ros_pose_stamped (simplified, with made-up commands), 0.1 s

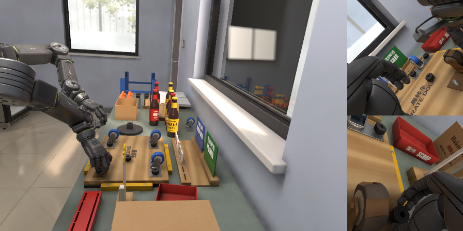R 542 -63 60, 0 0 -100, 74 -67 0, 27, tips 13 19 105, 20 59 105, 5 59 105, -9 34 55, -18 33 50. L 497 145 153, 32 -19 -93, -80 47 -37, 50, tips 13 -8 105, 20 -71 106, 5 -70 105, -9 -34 56, -18 -33 50. Base. Camera 694 -810 519, 13 94 -31, 99 -11 6
right_pose: {position: {x: 0.5422, y: -0.0625, z: 0.0598}, orientation: {x: 0.913, y: 0.407, z: -0.001, w: 0.001}}
right_gripper: {position: 0.0270}
right_thumb: {thumb_x: 0.0129, thumb_y: 0.0194, thumb_z: 0.1046}
right_index: {index_x: 0.0199, index_y: 0.0586, index_z: 0.1055}
right_middle: {middle_x: 0.0048, middle_y: 0.0594, middle_z: 0.1053}
right_ring: {ring_x: -0.0086, ring_y: 0.0341, ring_z: 0.0552}
right_little: {little_x: -0.0183, little_y: 0.0332, little_z: 0.0499}
left_pose: {position: {x: 0.4966, y: 0.1448, z: 0.1533}, orientation: {x: -0.490, y: 0.851, z: -0.164, w: 0.094}}
left_gripper: {position: 0.0502}
left_thumb: {thumb_x: 0.0127, thumb_y: -0.0077, thumb_z: 0.1046}
left_index: {index_x: 0.0203, index_y: -0.0706, index_z: 0.1056}
left_middle: {middle_x: 0.0051, middle_y: -0.0705, middle_z: 0.1050}
left_ring: {ring_x: -0.0086, ring_y: -0.0339, ring_z: 0.0555}
left_little: {little_x: -0.0181, little_y: -0.0329, little_z: 0.0501}
base: {forward: 0.0000, left: 0.0000, turn_left: 0.000}

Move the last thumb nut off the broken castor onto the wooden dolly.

right_pose: {position: {x: 0.5415, y: -0.0626, z: 0.0574}, orientation: {x: 0.913, y: 0.407, z: -0.001, w: 0.001}}
right_gripper: {position: 0.0185}
right_thumb: {thumb_x: 0.0128, thumb_y: 0.0225, thumb_z: 0.1046}
right_index: {index_x: 0.0199, index_y: 0.0525, index_z: 0.1055}
right_middle: {middle_x: 0.0058, middle_y: 0.0544, middle_z: 0.1053}
right_little: {little_x: -0.0183, little_y: 0.0335, little_z: 0.0494}
left_pose: {position: {x: 0.4965, y: 0.1449, z: 0.1534}, orientation: {x: -0.490, y: 0.851, z: -0.165, w: 0.094}}
left_gripper: {position: 0.0503}
left_thumb: {thumb_x: 0.0132, thumb_y: -0.0075, thumb_z: 0.1046}
left_middle: {middle_x: 0.0050, middle_y: -0.0706, middle_z: 0.1050}
left_ring: {ring_x: -0.0086, ring_y: -0.0340, ring_z: 0.0551}
left_little: {little_x: -0.0178, little_y: -0.0329, little_z: 0.0496}
